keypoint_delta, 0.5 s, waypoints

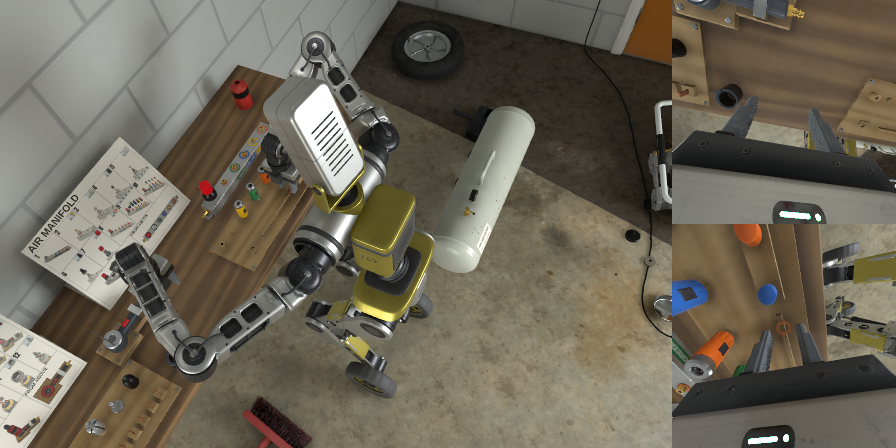R -315 1389 951, 0 100 0, 88 0 -48, 34. L -606 1277 558, 0 100 0, 46 0 89, 70. Base. Camera 2234, -10 86 50, 99 12 0

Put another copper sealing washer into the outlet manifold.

R499517500 L500500500 B500500500
